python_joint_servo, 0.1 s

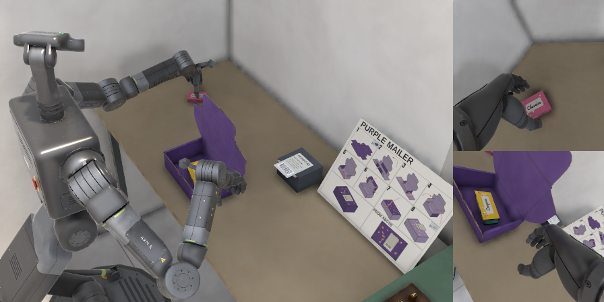R joints 26 47 -21 126 52 -83 14, 416 -214 907, -1 -1 -100, 87 50 -1, 52, tips 15 13 124, 21 80 125, 4 80 125, -12 81 121, -28 82 109. L joints 54 25 -22 53 4 -74 61, 662 423 836, 10 -7 -99, -56 -83 0, 79, tips 15 0 125, 21 -94 126, 4 -94 125, -13 -94 122, -27 -92 108. Torso joints 289. Base. Camera -180 -1239 2166, 38 64 -67, 86 -51 0
right.servo_j([0.455, 0.819, -0.358, 2.203, 0.903, -1.456, 0.241])
right.gripper.move(0.052)
right.move_thumb(0.015, 0.013, 0.124)
right.move_index(0.021, 0.080, 0.125)
right.move_middle(0.004, 0.080, 0.125)
right.move_ring(-0.012, 0.081, 0.121)
right.move_little(-0.028, 0.082, 0.109)
left.servo_j([0.942, 0.429, -0.376, 0.923, 0.078, -1.293, 1.065])
left.gripper.move(0.079)
left.move_thumb(0.015, 0.000, 0.125)
left.move_index(0.021, -0.094, 0.126)
left.move_middle(0.004, -0.094, 0.125)
left.move_ring(-0.013, -0.094, 0.122)
left.move_little(-0.027, -0.092, 0.108)
torso.move(0.289)
base.move(0.000, 0.000, 0.000)

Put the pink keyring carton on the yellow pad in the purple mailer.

right.move_thumb(0.015, 0.014, 0.124)
right.move_middle(0.004, 0.081, 0.126)
left.servo_j([0.935, 0.422, -0.378, 0.898, 0.073, -1.263, 1.071])
left.gripper.move(0.073)
left.move_thumb(0.015, -0.004, 0.125)
left.move_index(0.021, -0.090, 0.126)
left.move_middle(0.004, -0.089, 0.125)
left.move_ring(-0.013, -0.090, 0.122)
left.move_little(-0.028, -0.091, 0.108)
